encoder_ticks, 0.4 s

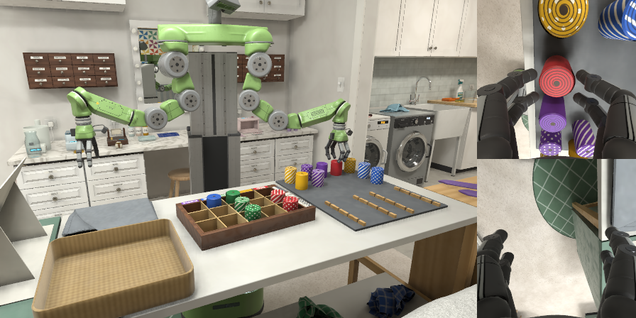R joints 74 -20 73 62 112 156 38, 178 -558 176, 0 0 -100, 100 1 0, 126, tips 18 -74 147, 18 74 147, -18 74 147, -18 -74 147. L joints 78 -16 60 64 128 136 -114, 153 595 96, 0 0 -100, 96 26 0, 51, tips 19 33 146, 18 -34 146, -18 -33 146, -18 33 146. Torso joints 767. Base. Camera 1569 -197 535, -94 19 -27, 20 98 -1
2884,1821,2877,2754,3326,3826,2483,126,18,-74,147,18,74,147,-18,74,147,-18,-74,147,2931,1861,2727,2778,3502,3601,751,51,19,33,146,18,-34,146,-18,-33,146,-18,33,146,767,0,0,2048

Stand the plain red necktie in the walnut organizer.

2885,1821,2877,2753,3326,3825,2483,126,18,-74,147,18,74,147,-18,74,147,-18,-74,147,2930,1871,2690,2784,3530,3561,780,52,19,33,146,18,-33,146,-18,-33,146,-18,33,146,767,0,0,2048
